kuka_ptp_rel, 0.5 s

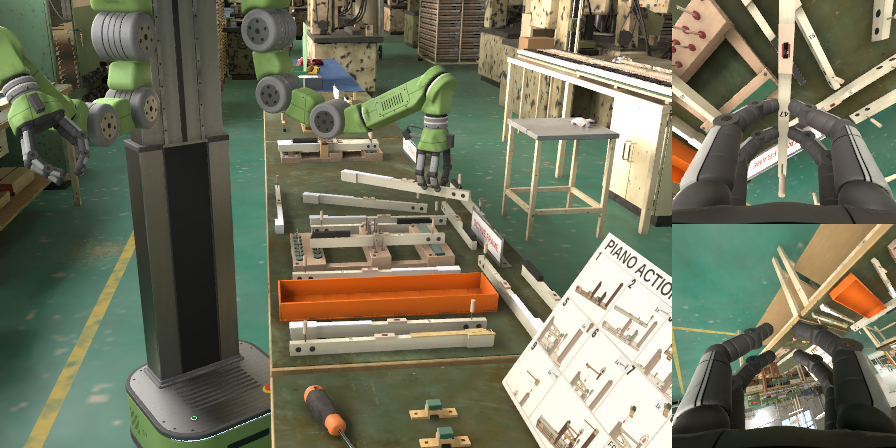R joints 52 -1 77 58 147 163 -12, 469 -463 310, 53 24 -82, -8 97 24, 22, tips 18 -19 146, 18 19 146, -18 19 146, -18 -19 146. L joints 26 10 49 59 109 159 13, 513 411 142, 0 1 -100, -34 94 1, 6, tips 18 11 145, 18 -11 146, -18 -11 146, -18 10 146. Torso joints 722. Base. Camera 1706 -781 634, -76 56 -34, 59 80 0

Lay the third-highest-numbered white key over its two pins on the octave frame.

R: PTP_REL {A1 -0.01, A2 -0.07, A3 0.08, A4 0.02, A5 -0.03, A6 0.04, A7 -0.02}
R: GRIP(21.6)
L: PTP_REL {A1 -15.04, A2 3.05, A3 -6.74, A4 5.19, A5 -4.96, A6 4.84, A7 41.12}
L: GRIP(0.0)
